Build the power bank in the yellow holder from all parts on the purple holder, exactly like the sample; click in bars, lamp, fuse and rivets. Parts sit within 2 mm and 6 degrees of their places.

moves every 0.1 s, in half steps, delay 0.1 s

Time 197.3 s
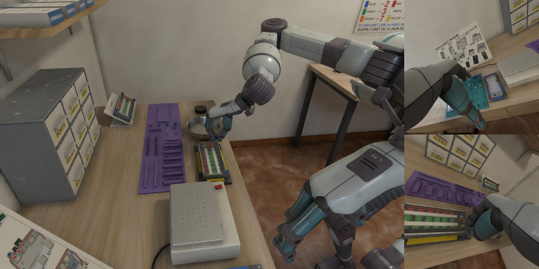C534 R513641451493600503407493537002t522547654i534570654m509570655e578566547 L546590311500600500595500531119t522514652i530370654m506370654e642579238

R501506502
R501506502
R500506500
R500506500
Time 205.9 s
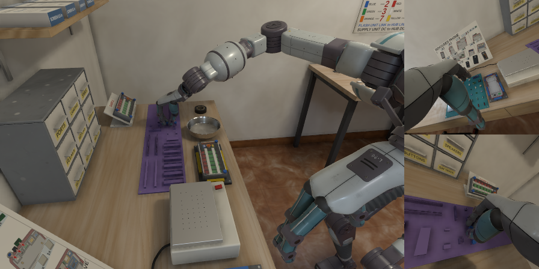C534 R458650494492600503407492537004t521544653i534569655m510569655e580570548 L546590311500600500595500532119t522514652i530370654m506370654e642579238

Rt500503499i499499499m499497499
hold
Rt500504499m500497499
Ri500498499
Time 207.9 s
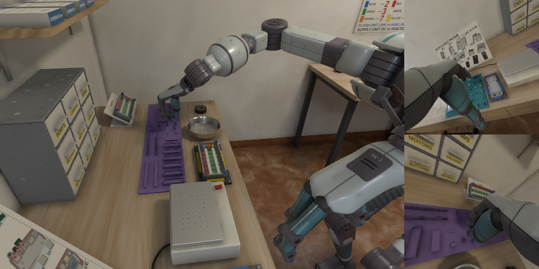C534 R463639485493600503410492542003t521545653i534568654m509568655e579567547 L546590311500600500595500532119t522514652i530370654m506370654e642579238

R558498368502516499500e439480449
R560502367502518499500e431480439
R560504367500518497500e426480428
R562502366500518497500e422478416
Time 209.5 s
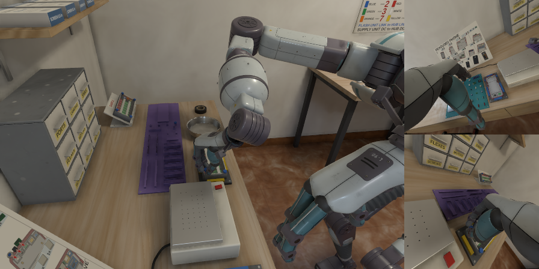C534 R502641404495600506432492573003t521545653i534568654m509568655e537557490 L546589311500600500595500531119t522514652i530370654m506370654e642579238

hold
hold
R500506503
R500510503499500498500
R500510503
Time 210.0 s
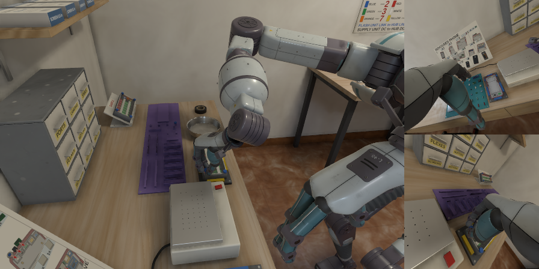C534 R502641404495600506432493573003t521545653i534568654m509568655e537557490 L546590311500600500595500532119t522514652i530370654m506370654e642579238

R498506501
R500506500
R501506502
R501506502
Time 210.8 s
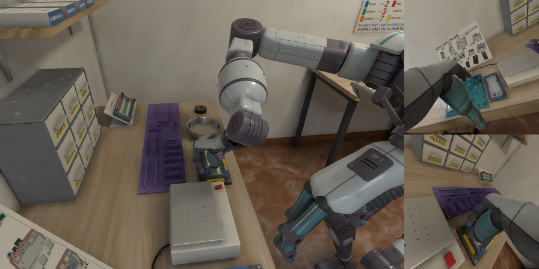C534 R502643405496600505432493573003t521545653i534568654m509567654e537558490 L546589311500600500595500532119t522514652i530370654m506370654e642579238

R500500500
hold
hold
hold
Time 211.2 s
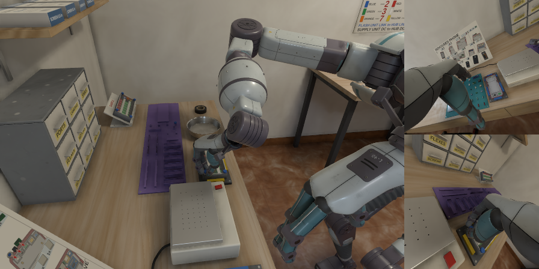C534 R502643404496600505432494573003t521545653i534568654m509568655e537558490 L546590311500600500595500532119t522514652i530370654m506370654e642579238

R500500500
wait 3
Rt499503499i500499500m500499500
Rt500501500i500499500
Rt500499500i500501500m500501500
hold
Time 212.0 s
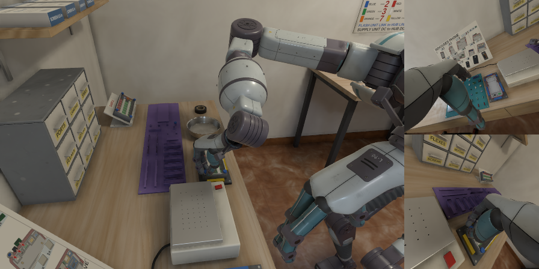C534 R502643404496600505432494573003t521544653i534568655m509568655e537558490 L546590311500600500595500532119t522514652i530370654m506370654e642579238

Rt500499500i500502500m500501500
Rt500499500m500502500
Rt500496500i500504500m500504500
Ri500503500m500505500
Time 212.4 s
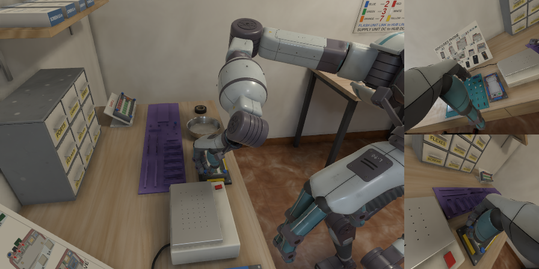C534 R502643404496600505432494573006t521543653i534570654m509569655e537558490 L546590311500600500595500532119t522514652i530370654m506370654e642579238

Rt500498500i500503500m500504500
Rt500501500i500502500m500503500
R500498500
R498486504
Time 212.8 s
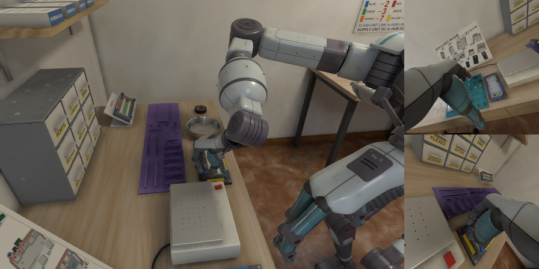C534 R502643404496600505432494573013t521540653i534574654m509574655e537558490 L546590311500600500595500532119t522514652i530370654m506370654e642579238

R493474508
R486472518501500502500
R482478523
R488488517
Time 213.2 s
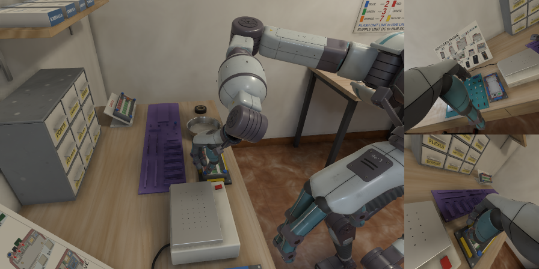C534 R500639406496600506432493573013t521541653i534574654m509575655e538557492 L546590311500600500595500532119t522514652i530370654m506370654e642579238

hold
hold
R499500498
hold
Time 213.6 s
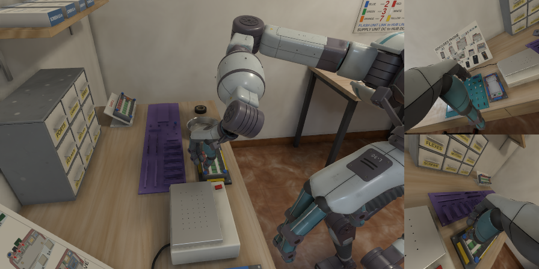C534 R499638408495600506432493573013t521541653i534574654m509575655e539556494 L546590311500600500595500532119t522514652i530370654m506370654e642579238

hold
R500502500
R500514500
R500526500e497504492
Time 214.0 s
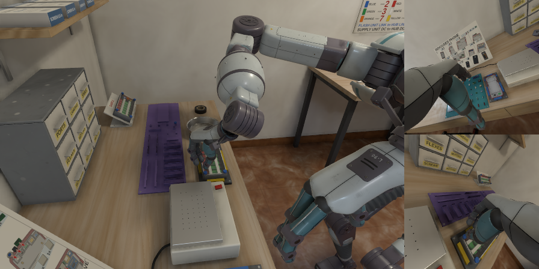C534 R499638408495600506432493573013t521541653i534574654m509575655e539556494 L546590311500600500595500531119t522514652i530370654m506370654e642579238

R500532500501500502500e496506491
R502528499
hold
R500524503t501498501
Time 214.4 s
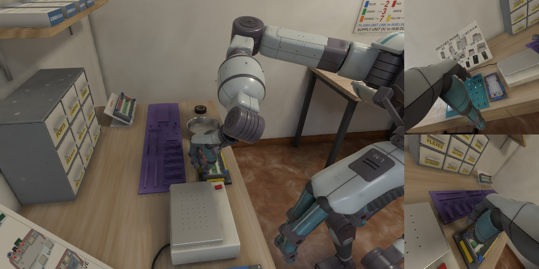C534 R499642408494600505432492573010t521544652i534574654m509575655e539557493 L547589311499600500595501532119t522514652i530370654m506370654e642579238

Rt501496501
R498520504t501495501
R496512505t501495502
R496502505t501494502
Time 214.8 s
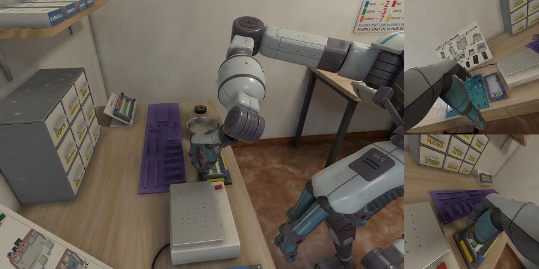C534 R499642408495600505432493573011t521544652i534574654m509575655e539558493 L547589311499600500595501532119t522514652i530370654m506370654e642579238

R495492504
R498482501
R500482500t500499500
Rt500502499
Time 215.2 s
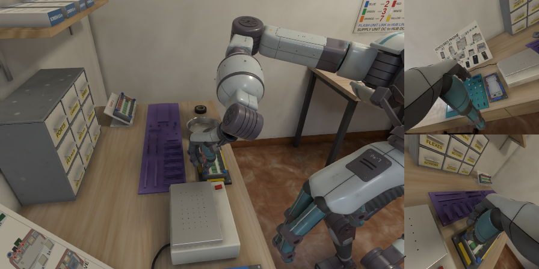C534 R498639408495600506432492573016t522539654i534574654m509575655e539557494 L546590311500600500595500531119t522514652i530370654m506370654e642579238

hold
hold
R493500518500498500500
R487500540500494500500e516496538
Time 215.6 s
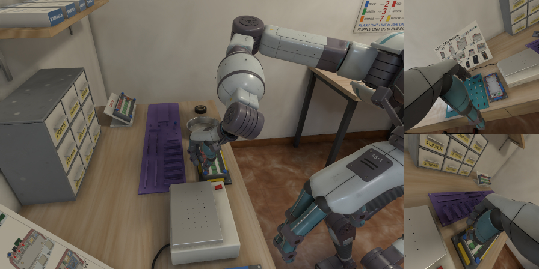C534 R498639409495600506432492573014t522541653i534574654m509575655e539556494 L546590311500600500595500532119t522514652i530370654m506370654e642579238

R477500575500490500500e534498572
R467500602500486500500e549502595
R460500623499484498500e566508618
R457498632497482500500e579508621
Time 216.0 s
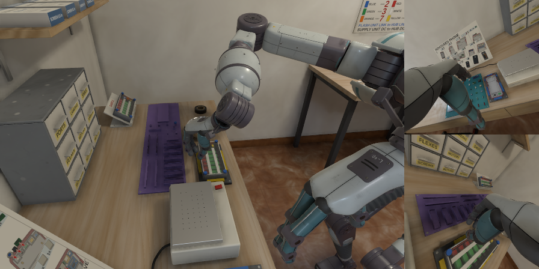C534 R493639425495600506426492567014t522541653i534574654m509575655e545556507 L546590311500600500595500531119t522514652i530370654m506370654e642579238

R455500637498480501500e585514616
R456500638500480503500e588522607
R455500637498480501500e591530601
R455500637498482501500e590530590
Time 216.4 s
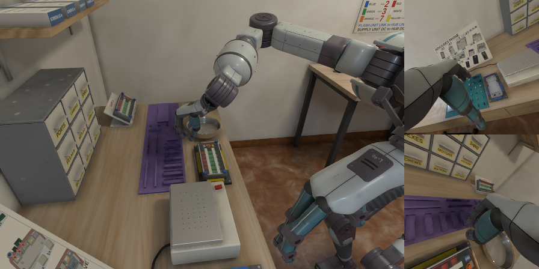C534 R483639452494600505418492556014t522541653i534574654m509575655e561559531 L546590311499600500595500531119t522514652i530370654m506370654e642579238

R455500637498482501500e588528577
R457502635500480503500e585530566
R457500630500482503500e575526553
R462502619500484503500
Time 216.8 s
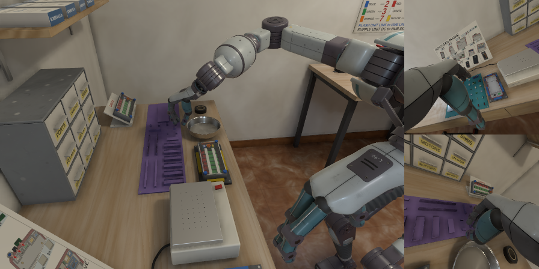C534 R473639480494600504411493544014t522541653i534574654m509575655e579565547 L546590311499600500595500531119t522514652i530370654m506370654e643579238

R471506584498488501500
R483514550500492500500
R492510519
hold
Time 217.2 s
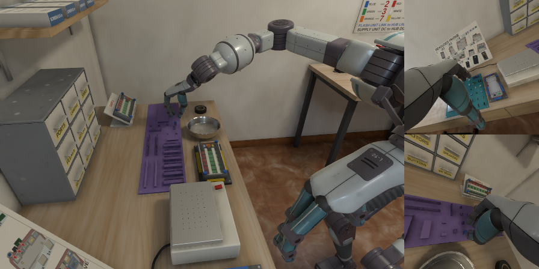C534 R468640495494600503407493537014t522541653i534574654m509575655e588568553 L546589311499600500595500532119t522514652i530370654m506370654e642579238

hold
hold
R501500502
hold
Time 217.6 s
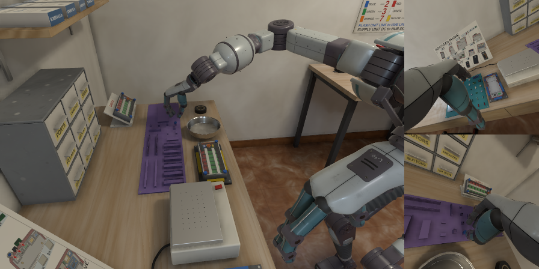C534 R468640495493600503407493537014t522541653i534574654m509575655e588569554 L546590311500600500595500532119t522514652i530370654m506370654e642579238

hold
hold
R499520498
R499540498
R498550501
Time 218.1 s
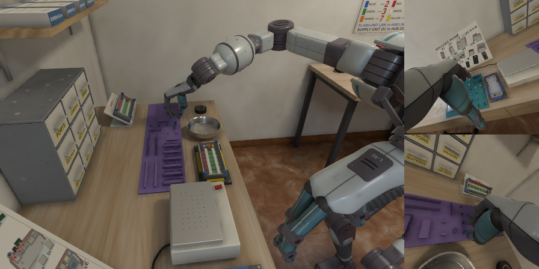C534 R468643495493600503407493537014t522541653i534574654m509575655e588569554 L546589311500600500595500532119t522514652i530370654m506370654e642579238

R498544501
R500528500
hold
hold
